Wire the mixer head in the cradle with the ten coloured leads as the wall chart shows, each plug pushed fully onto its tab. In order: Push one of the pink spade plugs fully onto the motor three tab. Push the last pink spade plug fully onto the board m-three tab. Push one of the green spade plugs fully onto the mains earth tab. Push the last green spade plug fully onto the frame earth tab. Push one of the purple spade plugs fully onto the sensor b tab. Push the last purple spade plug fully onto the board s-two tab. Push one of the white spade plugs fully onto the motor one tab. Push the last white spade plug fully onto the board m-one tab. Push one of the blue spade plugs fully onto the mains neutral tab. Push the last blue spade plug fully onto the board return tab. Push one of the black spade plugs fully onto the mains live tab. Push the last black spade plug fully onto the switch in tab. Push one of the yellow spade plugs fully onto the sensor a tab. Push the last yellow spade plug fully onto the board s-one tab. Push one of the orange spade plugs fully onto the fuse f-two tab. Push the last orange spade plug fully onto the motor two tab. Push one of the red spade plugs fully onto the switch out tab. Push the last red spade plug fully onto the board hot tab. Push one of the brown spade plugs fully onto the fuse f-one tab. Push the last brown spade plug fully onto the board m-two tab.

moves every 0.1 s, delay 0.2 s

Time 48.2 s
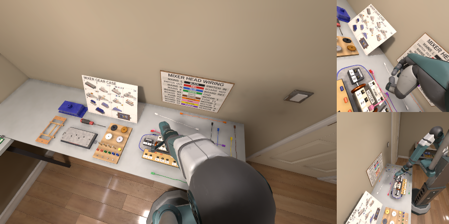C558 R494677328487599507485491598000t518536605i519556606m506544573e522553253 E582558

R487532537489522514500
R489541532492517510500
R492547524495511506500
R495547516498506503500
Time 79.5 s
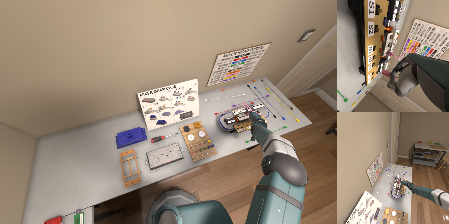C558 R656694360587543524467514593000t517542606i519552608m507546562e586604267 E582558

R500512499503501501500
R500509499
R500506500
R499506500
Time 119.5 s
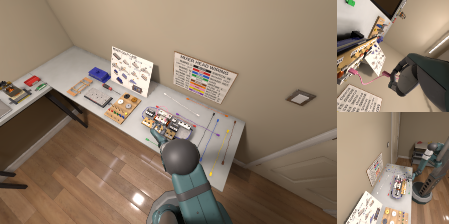C558 R492681347528508596406484529000t515543608i519552610m507546561e511591273 E582558

R488491517488500510500
R482492524482500514500
R478493530478501517500t505517488i504482486
R475494533475503518500t506520485i505480483
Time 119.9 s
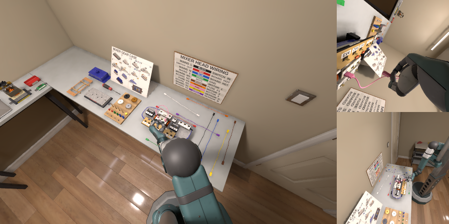C558 R489679352526523594408478531000t515543608i519552610m507546562e511583271 E582558

R474495534474505518500t507522483i506478481
R474495534474506518500t507524480i506476478
R474497534475508517500t508526477i507474475
R475497534475510516500t508528476i507473474
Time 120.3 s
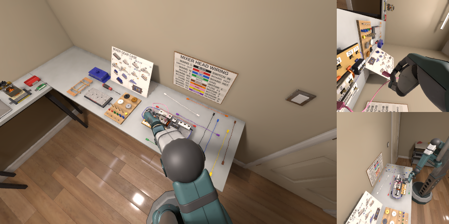C558 R480679365521556580415470544000t515543608i519552610m507546562e511579269 E582558

R476497532477511515500
R479498529480511513500
R482499524483510510500
R485499520486508508500
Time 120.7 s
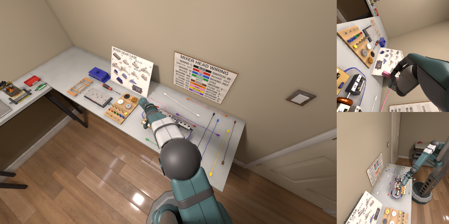C558 R468678380512587548433471568000t515543608i519552610m507546562e510588272 E582558

R489499515490506506500t508527476
R492499510494505504500t507524480i506476478
R496499505497503502500t506521484i505479482m500500498
R498500502499501501500t505517487i504482485
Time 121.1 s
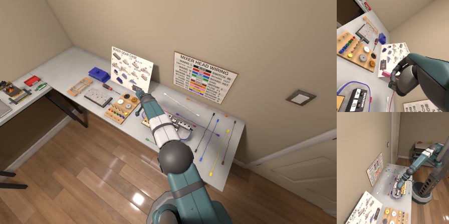C558 R463678387507595531443478579000t515543608i519552610m507546562e508599274 E582558

Rt505515490i504484488m500500499
Rm500500501
hold
Ri504484488 B500500498
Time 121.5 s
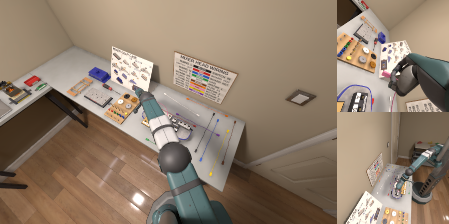C558 R461678388506596528446480581000t515543608i519552610m507546560e508604275 E582558

Rm500500501 B500500489
B500500472
R502499500 B500500454
R503499500 B501500441
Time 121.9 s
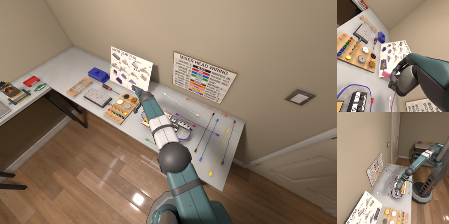C558 R461678388506596528445480581000t515543608i519552610m507546562e508604275 E582558

B501500437
B501500440
R500500500 B500500449
B500500465
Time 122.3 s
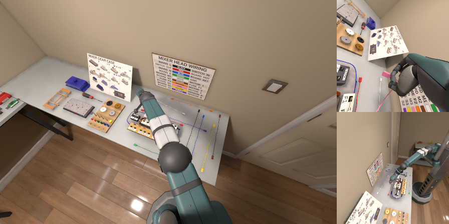C558 R462678388506596528446480581000t515543608i519552610m507546562e508603274 E582558

R499500499 B501500483
R497499498
R499499499
hold
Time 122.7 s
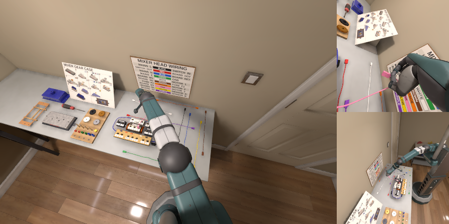C558 R461678388506596528446480581000t515543608i519552610m507546562e508603274 E582558

hold
R500500500
hold
hold
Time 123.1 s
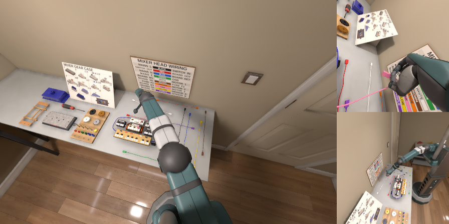C558 R461678388506596528445480581000t515543608i519552610m507546562e508603274 E582558

hold
hold
hold
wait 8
R501500499
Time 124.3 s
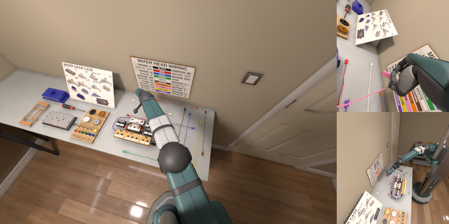C558 R461678388506596528445480581000t515543608i519552610m507546562e508603274 E582558

R508500497500501500500
R517499493500502500500
R527499489500503500500
R535499485500504500500
R541500481501504499500
